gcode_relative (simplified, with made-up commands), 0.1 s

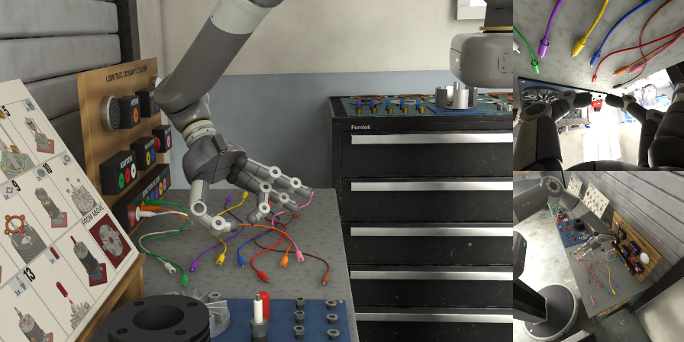R 517 213 77, -51 41 -75, -72 -68 12, 21, tips 0 -23 158, 30 124 157, 0 21 160, -30 125 157. Base. Camera 275 1131 411, 22 -94 -24, -97 -22 -3

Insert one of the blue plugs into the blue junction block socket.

G91 G1 X1.1 Y-1.0 Z-3.1 A-0.7 B0.8 C0.6 S23.3
M100 (thumb) 0.0 -1.6 0.3
M100 (middle) 0.0 1.9 0.1
